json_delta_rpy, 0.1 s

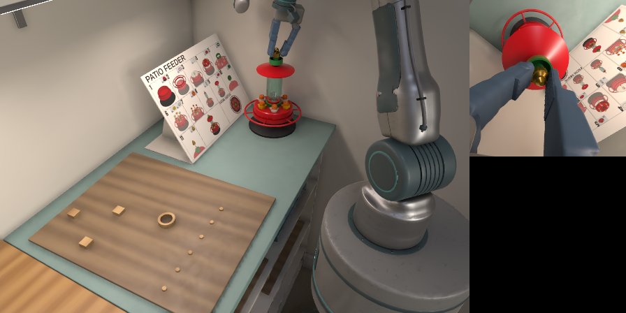R 488 -366 273, 16 8 -98, 84 51 18, 22. Base. Camera 65 644 694, 39 -69 -61, -88 -48 -1

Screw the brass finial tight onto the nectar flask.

{"arm": {"position": {"x": 0.3, "y": -1.7, "z": -0.1}, "rotation": {"roll": -0.1, "pitch": 0.0, "yaw": -8.7}, "grip": 0.16}}
